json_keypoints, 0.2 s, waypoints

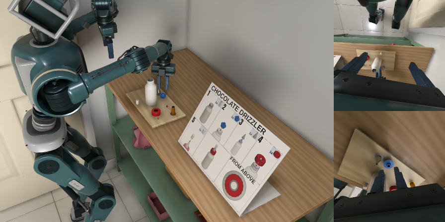R 517 59 76, -6 -11 -99, 87 -49 1, 26. L 275 88 310, 0 0 -100, 0 100 0, 110. Base. Camera 103 -1169 965, 26 73 -63, 94 -33 0
{"right": {"points": [523.9, 72.8, 195.3, 497.3, 70.7, 76.1, 537.1, 48.1, 76.3]}, "left": {"points": [274.7, 88.0, 429.6, 274.8, 153.0, 309.6, 274.9, 23.0, 309.7]}, "base": [0.0, 0.0, 0.000]}

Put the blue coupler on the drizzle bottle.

{"right": {"points": [521.3, 71.5, 169.3, 494.7, 69.4, 50.0, 534.6, 46.9, 50.3]}, "left": {"points": [274.8, 88.0, 429.5, 274.9, 153.0, 309.5, 275.0, 23.0, 309.5]}, "base": [-0.3, 0.1, 0.000]}
